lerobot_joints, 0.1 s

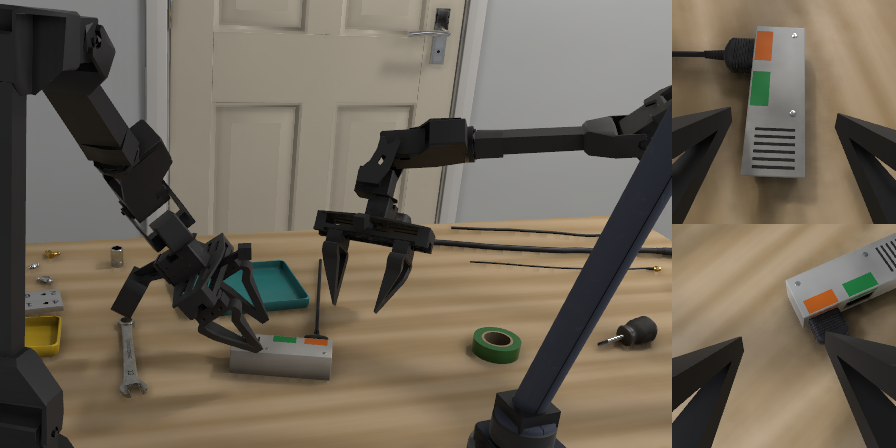R joints 55 45 57 38 79 91, 282 53 74, -47 38 -80, 68 73 -6, 52. L joints 32 7 127 52 53 62, 277 186 52, -24 -59 -77, -92 40 -2, 66. Camera -527 455 535, 85 -38 -37, -38 -92 8
{"right_j1.pos": 54.5, "right_j2.pos": 45.0, "right_j3.pos": 56.9, "right_j4.pos": 38.0, "right_j5.pos": 78.6, "right_j6.pos": 90.9, "right_grip.pos": 79, "left_j1.pos": 31.6, "left_j2.pos": 7.4, "left_j3.pos": 126.6, "left_j4.pos": 52.4, "left_j5.pos": 52.5, "left_j6.pos": 62.0, "left_grip.pos": 100}

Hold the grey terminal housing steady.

{"right_j1.pos": 54.5, "right_j2.pos": 45.0, "right_j3.pos": 56.9, "right_j4.pos": 38.0, "right_j5.pos": 78.6, "right_j6.pos": 90.9, "right_grip.pos": 79, "left_j1.pos": 33.2, "left_j2.pos": 10.1, "left_j3.pos": 126.0, "left_j4.pos": 53.8, "left_j5.pos": 50.7, "left_j6.pos": 62.0, "left_grip.pos": 88}
